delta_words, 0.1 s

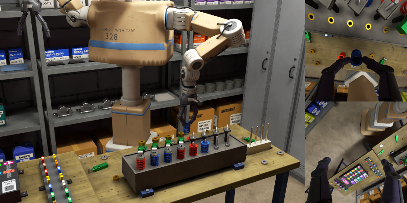R -539 220 1443, 0 100 0, 97 0 -25, 126, tips 0 -74 146, 0 74 147. L 164 609 1333, -1 100 0, -80 0 -59, 27, tips 0 22 145, 0 -21 146. Base. Camera 1582, 0 35 93, 100 0 0

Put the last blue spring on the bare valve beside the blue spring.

R right 0 L right 30 up 32 near 31 tipaway 0 close 15t500483494i500523491 B500500500
